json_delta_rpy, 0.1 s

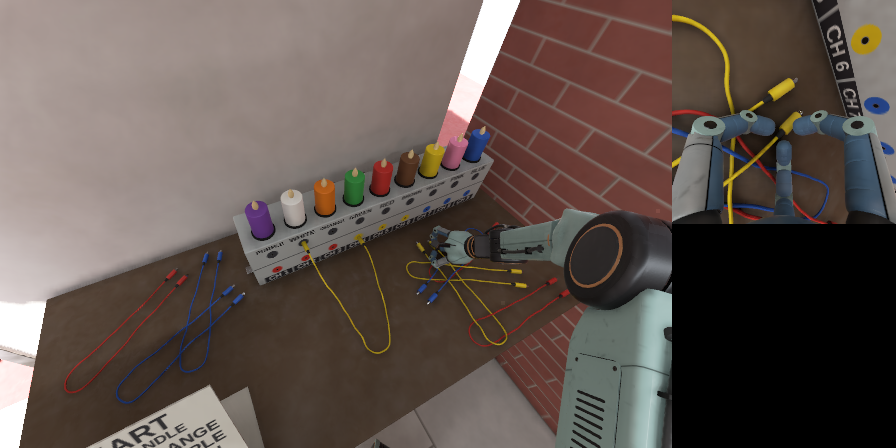R 605 222 9, 30 52 -80, 95 -9 30, 23, tips 0 -20 132, 17 10 132, -17 10 132. Base. Head 30 51. Camera 38 248 714, 54 32 -78, 51 -86 0

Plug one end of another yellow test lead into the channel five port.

{"arm": {"position": {"x": 0.2, "y": 0.4, "z": -0.4}, "grip": 0.17}}
